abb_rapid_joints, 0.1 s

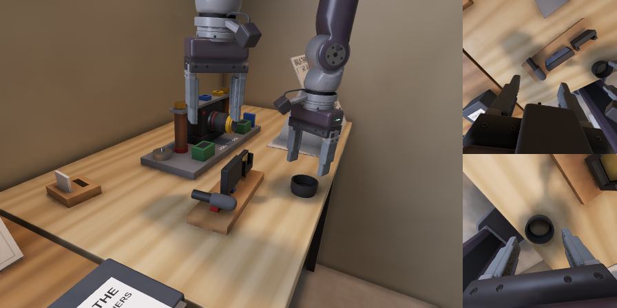R joints -29 74 3 99 0 3 149, 384 -7 74, 1 0 -100, 87 -50 0, 72. L joints -6 53 24 66 0 36 -41, 541 138 192, 1 0 -100, -74 -67 -1, 66. Torso joints 872. Base. Camera 338 583 331, 32 -86 -40, -93 -37 5
T_ROB_R: MoveAbsJ [-29.4,73.7,3.2,99.3,-0.4,3.3,149.4], vmax, fine, tool0;
T_ROB_R: g_MoveTo 71.7;
T_ROB_L: MoveAbsJ [-6.2,53.3,24.3,65.8,-0.3,36.0,-41.3], vmax, fine, tool0;
T_ROB_L: g_MoveTo 66.1;
Set_torso [871.8];
Set_base [0.0,0.0,0.0];

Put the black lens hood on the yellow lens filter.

T_ROB_R: MoveAbsJ [-29.4,73.9,3.1,98.8,-1.0,4.1,150.2], vmax, fine, tool0;
Set_base [0.2,0.0,0.0];
